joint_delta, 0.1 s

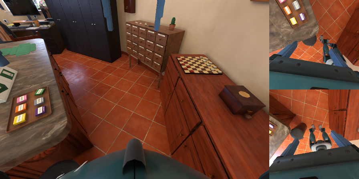R joints 147 2 -119 66 -30 98 -128, 417 2 456, 0 0 -100, 0 -100 0, 110. L joints -4 121 23 97 123 -102 18, 363 419 382, 0 0 -100, 0 -100 0, 110. Torso joints 498. Base. Head 0 43. Camera 113 -1 511, 73 0 -68, 0 -100 0

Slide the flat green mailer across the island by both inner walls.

R502501501503501499502500 L504498499502499498501500 B545488538 E501500
